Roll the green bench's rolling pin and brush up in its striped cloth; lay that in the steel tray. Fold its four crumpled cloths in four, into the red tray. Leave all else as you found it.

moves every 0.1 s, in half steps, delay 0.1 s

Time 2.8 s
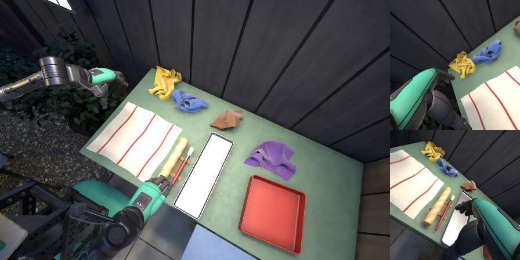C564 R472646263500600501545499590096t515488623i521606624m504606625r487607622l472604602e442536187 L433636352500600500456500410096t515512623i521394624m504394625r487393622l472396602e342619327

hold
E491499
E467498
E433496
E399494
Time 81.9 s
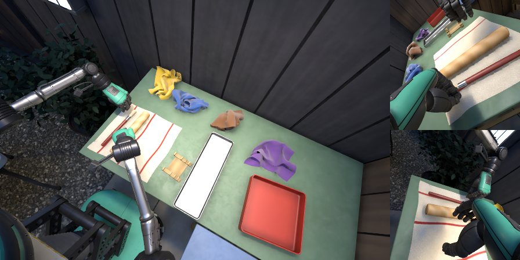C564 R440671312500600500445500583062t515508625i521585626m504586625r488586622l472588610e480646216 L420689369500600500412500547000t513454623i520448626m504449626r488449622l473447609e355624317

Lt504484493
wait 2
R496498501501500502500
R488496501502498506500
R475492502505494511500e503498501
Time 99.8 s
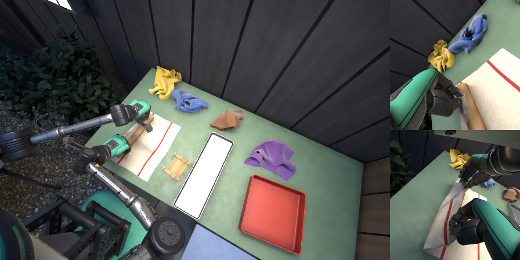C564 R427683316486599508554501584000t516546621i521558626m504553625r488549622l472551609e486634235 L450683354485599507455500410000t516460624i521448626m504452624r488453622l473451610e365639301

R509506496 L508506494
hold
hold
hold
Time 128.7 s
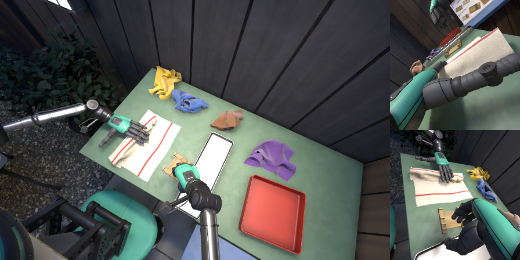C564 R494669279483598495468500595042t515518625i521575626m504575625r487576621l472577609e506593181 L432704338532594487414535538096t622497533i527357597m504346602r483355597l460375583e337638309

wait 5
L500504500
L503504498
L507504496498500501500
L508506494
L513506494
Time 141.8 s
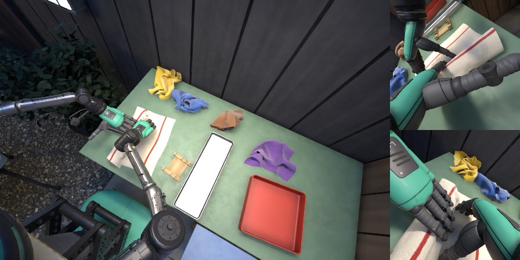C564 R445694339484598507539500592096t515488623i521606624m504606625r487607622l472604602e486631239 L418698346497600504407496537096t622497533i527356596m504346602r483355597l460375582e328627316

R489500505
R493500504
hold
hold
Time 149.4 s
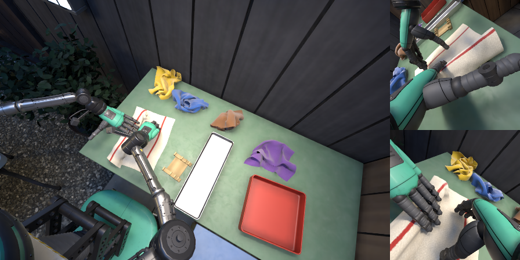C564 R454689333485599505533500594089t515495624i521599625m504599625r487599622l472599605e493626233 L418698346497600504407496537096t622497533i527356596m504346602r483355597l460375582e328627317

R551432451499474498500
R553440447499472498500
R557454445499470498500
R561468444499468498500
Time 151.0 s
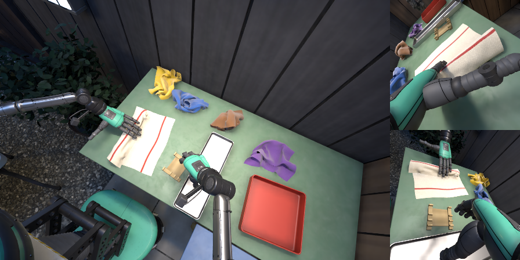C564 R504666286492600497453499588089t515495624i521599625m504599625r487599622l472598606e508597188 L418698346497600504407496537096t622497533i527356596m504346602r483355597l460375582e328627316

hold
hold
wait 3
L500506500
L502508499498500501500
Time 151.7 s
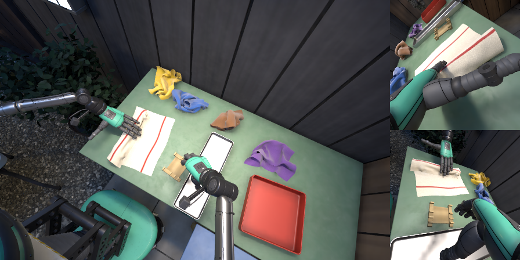C564 R505666285492600496453500588089t515495624i521599625m504599625r487599622l472598606e508596188 L418698346497600504407496537096t622497533i527356596m504346602r483355597l460375582e328627316

L505510497496500498500
L507510496495500496500
L511510495494500495500
L514510495494500492500
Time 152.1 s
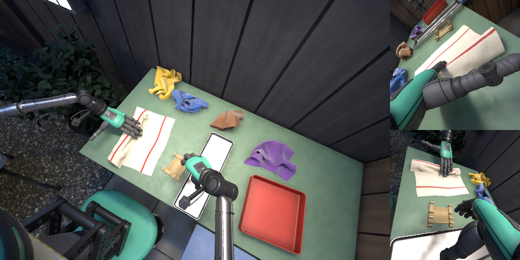C564 R505666285492600496453500588089t515495624i521599625m504599625r487599622l472598606e508597188 L419699345500600502407499537096t622497533i527357597m504346602r483355597l460375582e329628316

L515510494494498492500
L514508493494498492500
L516506492494500492500
L517506493494500492500
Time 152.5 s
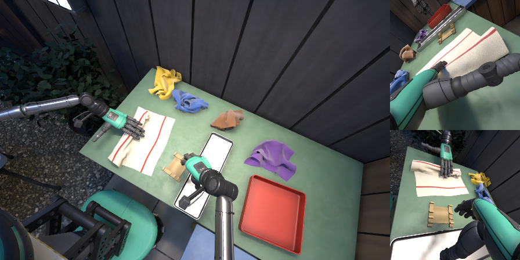C564 R505666285492600496453500588089t515495624i521599625m504599625r487599622l472598606e508597188 L423700344507600498407507537096t622497533i527357597m504346602r483355597l460376584e331630315

L517506493494500492500
L515506494496500491500
L494496502502500503500
hold
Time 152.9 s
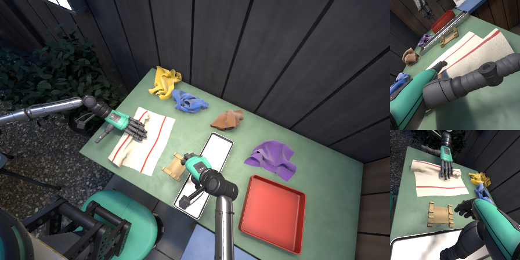C564 R505666285492600496453500588089t515495624i521599625m504599625r487599622l472598606e508597188 L426702343512599495408513537096t622497533i527357597m504346602r483355597l460377585e333633313

hold
hold
hold
L502500499
L500502500
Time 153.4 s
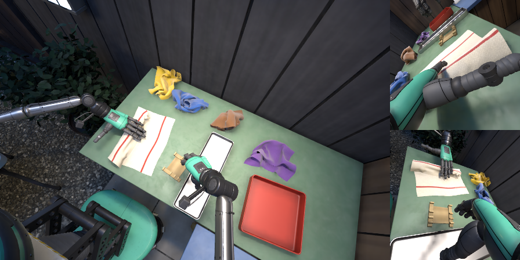C564 R505666285492600496453500588089t515495624i521599625m504599625r487599622l472598606e508596188 L424701343509600497407509537096t622497533i527357597m504346602r483355597l460377585e332631314

L500504500
hold
L500504500
L500504500
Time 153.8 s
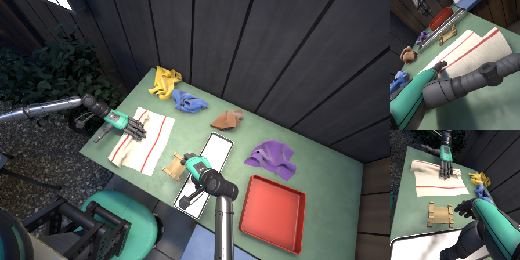C564 R505666285492600496453500588089t515495624i521599625m504599625r487599622l472598606e508596188 L424702343509600497407509537096t622497533i527357597m504346602r483355597l460377585e332632314

hold
hold
hold
R486500505500504500500t500508500i500493500m500494500r500495500l500495502
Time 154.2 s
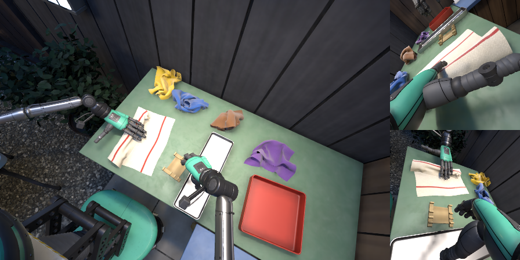C564 R505666285492600496453500588089t515495624i521599625m504599625r487599622l472598606e508597188 L424702343509600497407509537096t622497533i527357597m504346602r483355597l460377584e333632313

R473502511500510500500t500513500i500488500m500489500r500489500l500490504
R455504516500518500500t500513500i500487500m500488500r500488500l500488503
R442506522500524500500t500512500i500488500m500488500r500488500l500494501
R430510526499528498500t500506500i500494500m500495500r500495500l500498499
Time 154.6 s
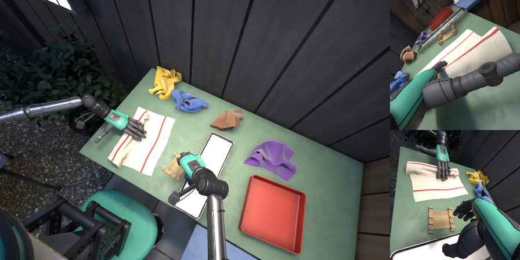C564 R498667288492600497461500592063t515508624i521585625m504587625r487587622l473585610e508597188 L424702343509600497407509537096t622497533i527357597m504346602r483355597l460377584e333632313

R423514528499532498500t500505500i500496500m500495500r500495500l500502498
R421516530500534500500t500502500m500499500r500496500l499500498
R423518528502534499500t501508500i500495500m500497500r500497500l499500498
R424520527502534499500t500501500i500499500m500499500l499503498
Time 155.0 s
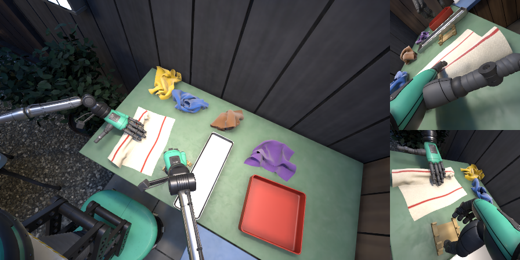C564 R483670294491600498483501598052t515514624i521580625m504582625r487581622l473582611e508599191 L424702343509600497407509537096t622497533i527357597m504346602r483355597l460377584e333632313

R424522527502534499500t500507500i500496500m500497500l500500499
R426524526501534497500t500497500i500502500m500499500l500499500
R427528528501532497500t500497500
R427534528499530496500i500502500e482560563
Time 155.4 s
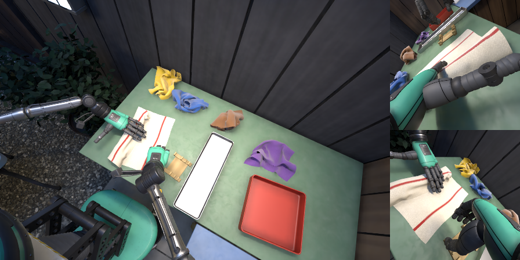C564 R467675299492600500506501600046t515517624i521578625m504579625r487580622l473582609e507608199 L424702343509600497407509537096t622497533i527357597m504346602r483355597l460377584e333632314

R426538526499528496500e474564568
R430540526501528494500e466566564
R437542521501528494500e460564559
R451538517501524494500
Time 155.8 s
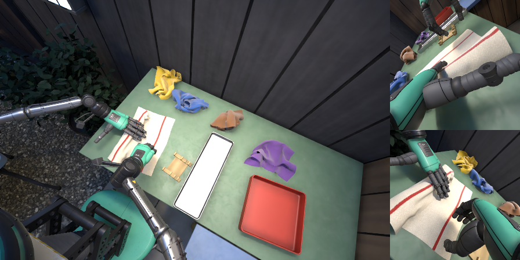C564 R452683305495600501526500596050t515515624i521579625m504579625r487580622l472582609e502621212 L424702343509600497407509537096t622497533i527357597m504346602r483355597l460377584e332632314

R461534514499518496500
R472532512499510498500
R477530509
R485524506
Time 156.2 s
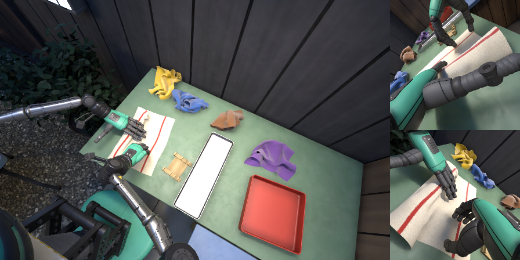C564 R445690308497600501537500593050t515515624i521579625m504579625r487580622l472582609e495630220 L424702343509600497407509537096t622497533i527357597m504346602r483355597l460377584e332632313

R489520505
R494516502
R496510501
hold
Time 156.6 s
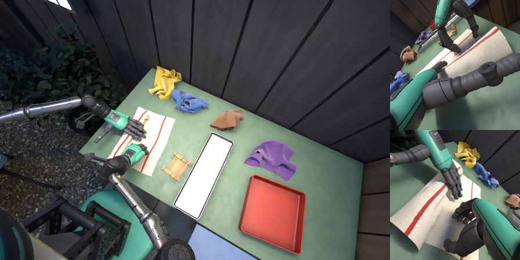C564 R443694309497600501537500593050t515515624i521579625m504579625r487580622l472582609e493633222 L424702343509600497407509537096t622497533i527357597m504346602r483355597l460377584e333632313

hold
hold
R495500503
R489500505
R485500506
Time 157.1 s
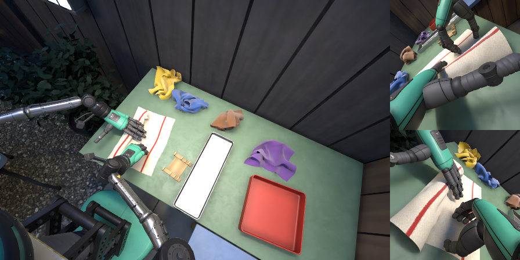C564 R442695309497600501537500593050t515515624i521579625m504579625r487580622l472582609e492633222 L424702343509600497407509537096t622497533i527357597m504346602r483355597l460377584e333632313

R485500506
R483498507
R485498506
R486500507
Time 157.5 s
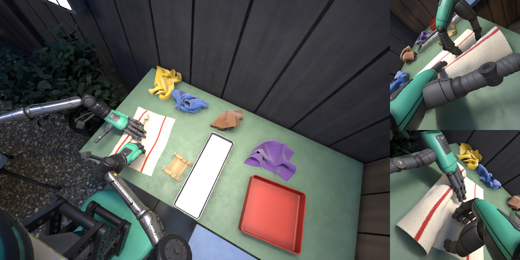C564 R439695311497600501537500593050t515515624i521579625m504579625r487580622l472582609e490635224 L424702343509600497407509537096t622497533i527357597m504346602r483355597l460377584e333632313

R486500507
R485500506
R485500506
R485500506
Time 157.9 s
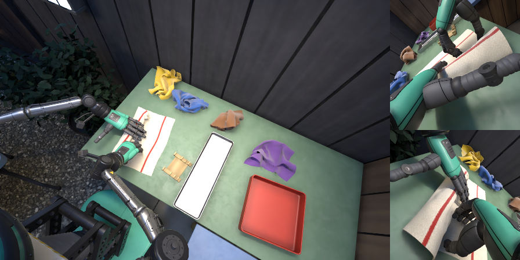C564 R436695312497600501537500593050t515515624i521579625m504579625r487580622l472582609e488636227 L424702343509600497407509537096t622497533i527357597m504346602r483355597l460377584e333632313

R486498507
hold
R497500502
Re502496503
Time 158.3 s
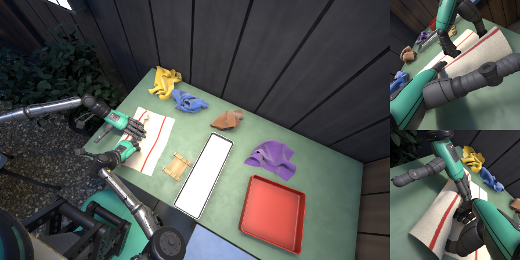C564 R433695313497600501537500593050t515515624i521579625m504579625r487580622l472582609e486637228 L424702343509600497407509537096t622497533i527357597m504346602r483355597l460377584e333632313

hold
hold
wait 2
L500502500499500498500
L502504499498500497500
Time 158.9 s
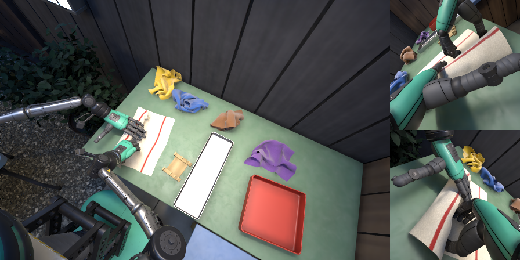C564 R433695313497600501537500593050t515515624i521579625m504579625r487580622l472582609e487636229 L424702343509600497407509537096t622497533i527357597m504346602r483355597l460377584e333632313

L503506498499500496500
L503506498498500494500
L503506498497500492500
L505506497496500491500
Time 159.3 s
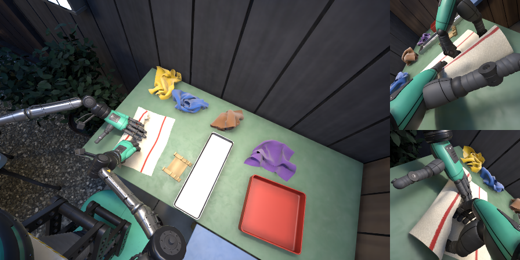C564 R433695313497600501537500593050t515515624i521579625m504579625r487580622l472582609e487636229 L425703343511599496408512537096t622497533i527357597m504346602r483355597l460377584e333633313

L507504496496500491500
L507504496497500492500
L508506497497500492500
L508506497496500491500
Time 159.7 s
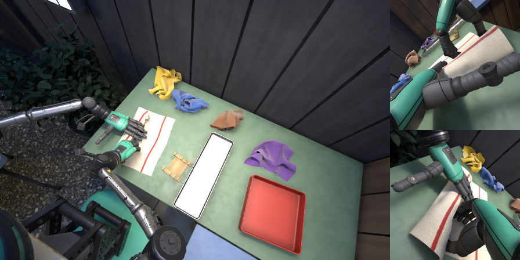C564 R433695313497600501537500593050t515515624i521579625m504579625r487580622l472582609e487636229 L426704342519598494409520536096t622497533i527357597m504346602r483355597l460377584e333635311

L506504498496500491500
L503502498496500493500
L503504498498500497500
L503504498499500498500
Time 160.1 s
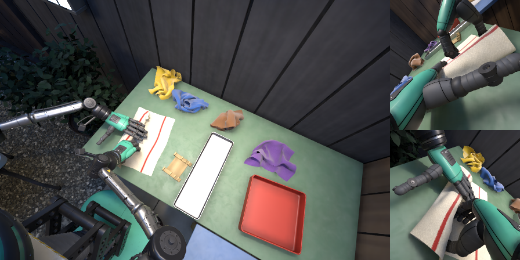C564 R433695313497600501537500593050t515515624i521579625m504579625r487580622l472582609e487636229 L428705342525596491410526536096t622497533i527357597m504346602r483355597l460377584e334637310

L503502498499500498500
hold
hold
hold
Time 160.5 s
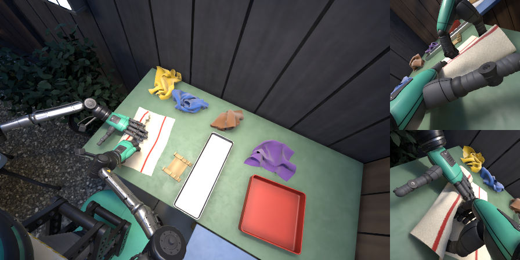C564 R433695313497600501537500593050t515515624i521579625m504579625r487580622l472582609e487636229 L429705341526596490411528536096t622497533i527357597m504346602r483355597l460377584e335637309

hold
R505498497t500495500i501506500m500505500r500505500l500505500
R511498495t500489500i501513500m500510500r500510500l501507500
R520496491t500485500i500517500m500515500r500515500l501510498
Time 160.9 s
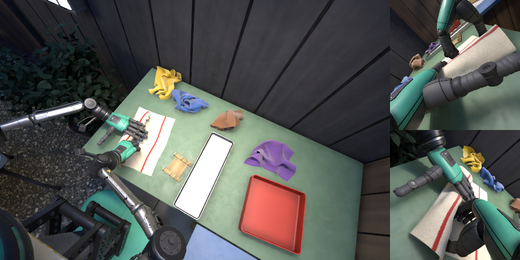C564 R434695313497600501537500593052t515514624i521580625m504581625r487581622l472583609e487636229 L429705341526596490411528536096t622497533i527357597m504346602r483355597l460377584e335637309

R527494489t500485500i500513500m500514500r500514500l500510497
R536490485500498500500l499509497
R545484481501494502500l499506498
R553468478501484502500
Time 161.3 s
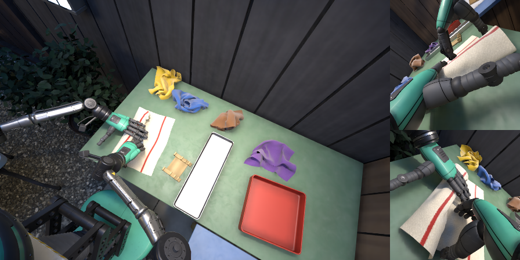C564 R439694311497600501536500593087t515496624i521598625m504597625r487598622l472597606e490634225 L428705342526596490411528536096t622497533i527357597m504346602r483355597l460377584e335637309

R559450477501474504500e556438450
R564436476501470504500e558422443
R567428474501468504500
R570434472499468506500
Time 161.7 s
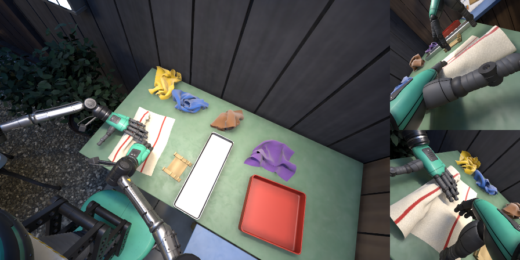C564 R451684306495600501521500598089t515495624i521598625m504598625r487599622l472599605e501623214 L429705342526596490411528536096t622497533i527357597m504346602r483355597l460377584e335637309

R575446471499468506500
R579460470501468504500
R584468470499466503500
R588474469498466501500
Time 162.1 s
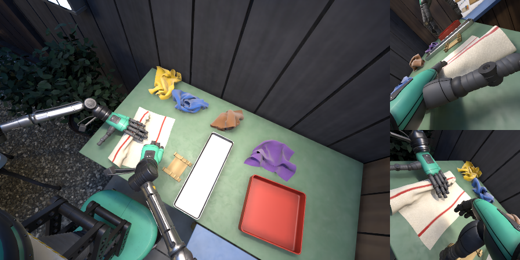C564 R466673300492600500498500600089t515495624i521598625m504598625r487599622l472599605e507607200 L429705341526596490411528536096t622497533i527357597m504346602r483355597l460377584e335637309

R591478467498466501500
R597482465499464503500
R600482466501464502500
R592486469501468502500
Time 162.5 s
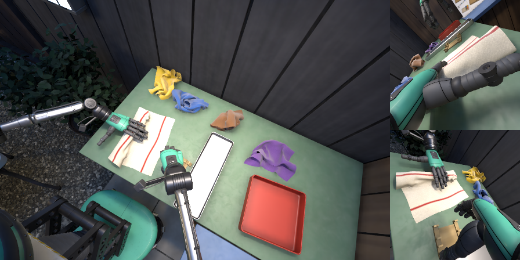C564 R485668292492600498474500597089t515495624i521598625m504598625r487599622l472599605e508598190 L428705341526596490411528536096t622497533i527357597m504346602r483355597l460377584e335637309

R582492471498472501500
R563496479498478501500
R546498486500486500500
R523500491500492500500
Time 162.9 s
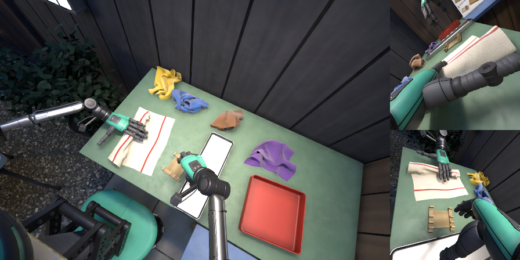C564 R502666286492600497456500590089t515495624i521598625m504598625r487599622l472599605e508596188 L429705341526596490411528536096t622497533i527357597m504346602r483355597l460377584e335637309

hold
hold
hold
L500502500
L504504499500500500500
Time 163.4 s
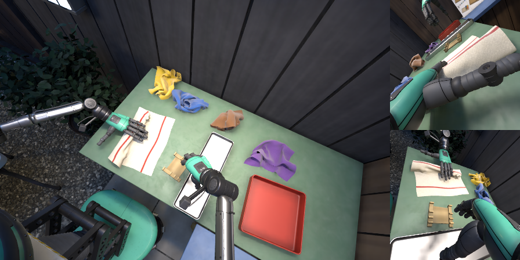C564 R505666285492600496453500588089t515495624i521598625m504598625r487599622l472599605e508596188 L428705342526596490411528536096t622497533i527357597m504346602r483355597l460377584e335637309

L508506497
L509506496499500498500
L511506495
L513506494499500498500
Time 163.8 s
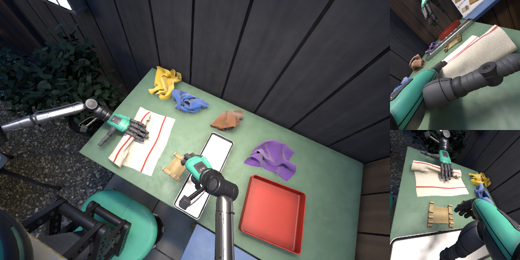C564 R505666285492600496453500588089t515495624i521598625m504598625r487599622l472599605e508596188 L430705341527596491411528536096t622497533i527357597m504346602r483355597l460376584e336638309

L515506494497500499500
L517506493497500499500
L517506493497498499500
L516506492498498497500
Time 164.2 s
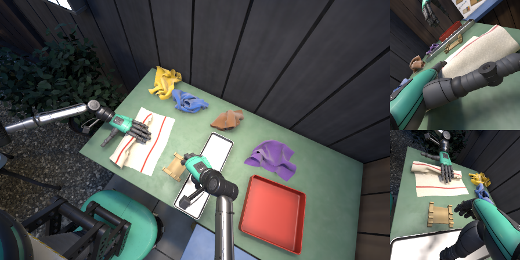C564 R505666285492600496453500588089t515495624i521598625m504598625r487599622l472599605e508596188 L433706340528595490412530536096t622497533i527357597m504346602r483355597l460376584e339638308

L514506493
L515506494497500499500
L517506493497500499500
L517506493498500497500
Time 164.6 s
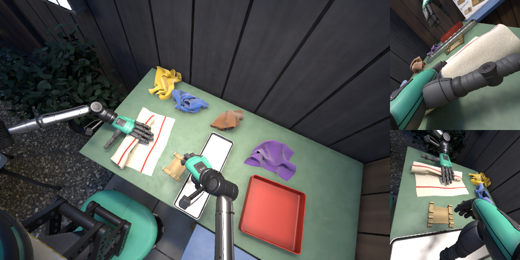C564 R505666285492600496453500588089t515495624i521598625m504598625r487599622l472599605e508596188 L436706339531595490412532535096t622497533i527357597m504346602r483355597l460376584e341639307

L517506493
L517506493497500499500
L515506494497500499500
L515506494498500497500
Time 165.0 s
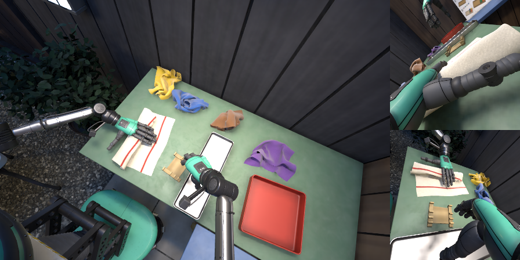C564 R505666285492600496453500588089t515495624i521598625m504598625r487599622l472599605e508596188 L440707337532594489413534535096t622497533i527357597m504346602r483355597l460377584e344640306

L517506493
L517508493499500498500
L497500502500500500500
hold
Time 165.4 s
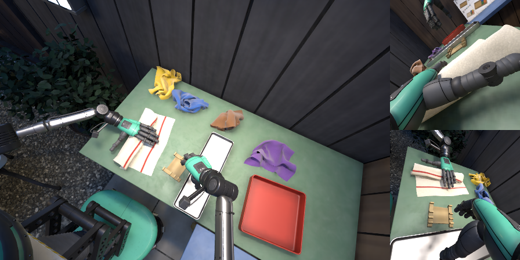C564 R505666285492600496453500588089t515495624i521598625m504598625r487599622l472599605e508596188 L444707336534593488413536535096t622497533i527357597m504346602r483355597l460377585e347640306

hold
hold
hold
hold
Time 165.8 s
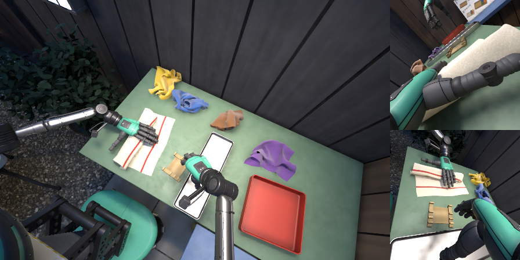C564 R505666285492600496453500588089t515495624i521598625m504598625r487599622l472599605e508597188 L442707336534593488413536534096t622497533i527357597m504346602r483355597l460377585e346640306

L500502500
L502504499
L503506498
L507508496
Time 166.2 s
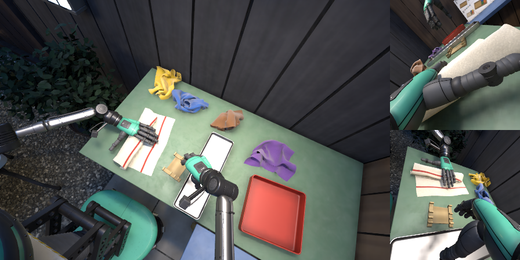C564 R505666285492600496453500588089t515495624i521598625m504598625r487599622l472599605e508596188 L442707336534593488413536535096t622497533i527357597m504346602r483355597l460377585e346640306

L509510496
L511510495499500498500
L512512492
L513512491
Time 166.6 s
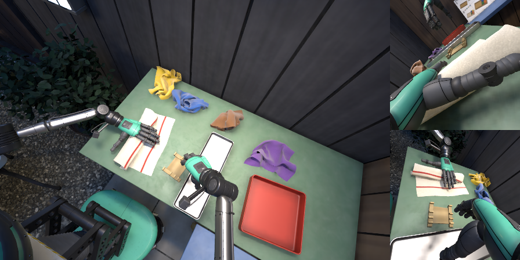C564 R505666285492600496453500588089t515495624i521598625m504598625r487599622l472599605e508596188 L444707335535593488414537535096t622497533i527357597m504346602r483355597l460377585e348640305

L513510491498500501500
L514510493497500499500
L514510493499500498500
L513508494
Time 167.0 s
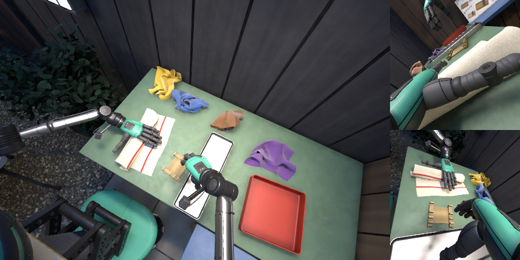C564 R505666285492600496453500588089t515495624i521598625m504598625r487599622l472599605e508597188 L447706334535593487414538534096t622497533i527357597m504346602r483355597l460377585e350640305

L513506494499500498500
L513506494
L514506493498500497500
L513504494
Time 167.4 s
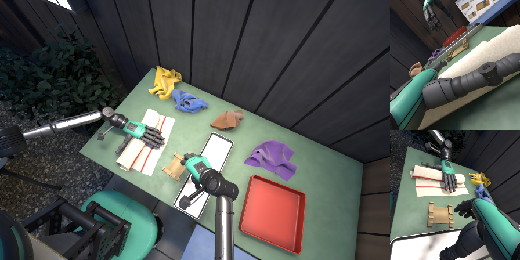C564 R505666285492600496453500588089t515495624i521598625m504598625r487599622l472599605e508597188 L451707333536592486414539534096t622497533i527357597m504346602r483355597l460377585e353640304

L511504495499500498500
L509504496499500498500
L506504498
L503504498
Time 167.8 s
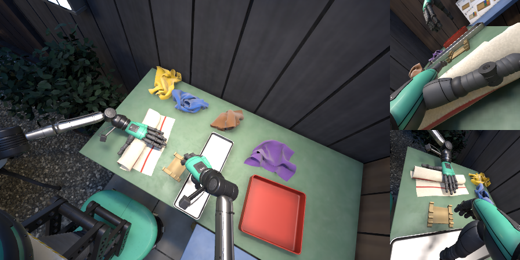C564 R505666285492600496453500588089t515495624i521598625m504598625r487599622l472599605e508596188 L453707332538592487415540534096t622497533i527357597m504346602r483355597l460377585e355640303

hold
hold
hold
hold
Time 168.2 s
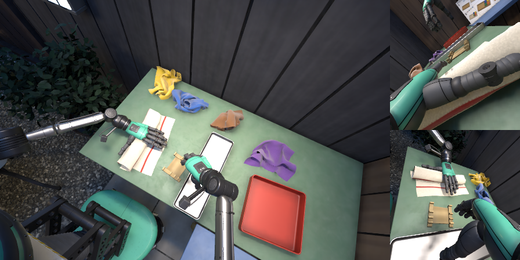C564 R505666285492600496453500588089t515495624i521598625m504598625r487599622l472599605e508596188 L454707332538592487415540534096t622497533i527357597m504346602r483355597l460377585e355640303

hold
hold
hold
L500496500
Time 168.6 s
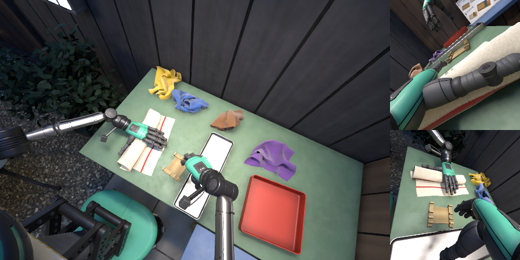C564 R505666285492600496453500588089t515495624i521598625m504598625r487599622l472599605e508596188 L454707332538592487415540534096t622497533i527357597m504346602r483355597l460377585e355640303

L497490499
L496482501
L494474502
L488468503499500503500
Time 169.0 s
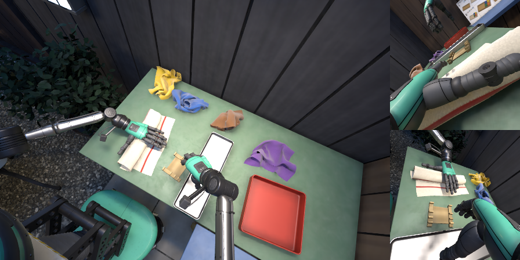C564 R505666285492600496453500588089t515495624i521598625m504598625r487599622l472599605e508597188 L453705332538592486415540534096t622497533i527357597m504346602r483355597l460377585e354640304

L477466509503500508500
L456468513503498512500
L437470514506498515500
L425474517504498517500
